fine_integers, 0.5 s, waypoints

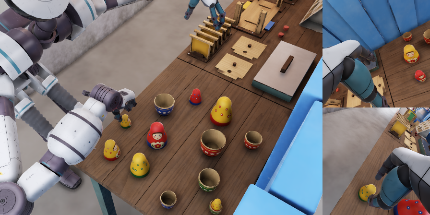R 466 13 81, -2 0 -100, 7 100 0, 28, tips 21 24 153, 22 90 155, 9 54 93. L 614 426 341, 0 0 -100, -100 0 0, 119, tips 21 13 152, 30 -130 154, 6 -130 154. Camera 1009 -664 1135, -31 57 -77, 88 48 0
46626,1348,8067,-1107,-31240,-31,2777,2127,2395,15314,2190,9003,15497,876,5421,9258,61426,42589,34089,22217,-22206,4,11900,2135,1349,15194,2996,-12958,15361,579,-13009,15449

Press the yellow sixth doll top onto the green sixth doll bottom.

46553,1264,4715,-1110,-31257,-44,1550,2124,3142,15317,2323,7880,15502,875,5427,9275,61429,42556,34083,22210,-22210,-8,11900,2135,1349,15194,2996,-12958,15361,579,-13008,15449
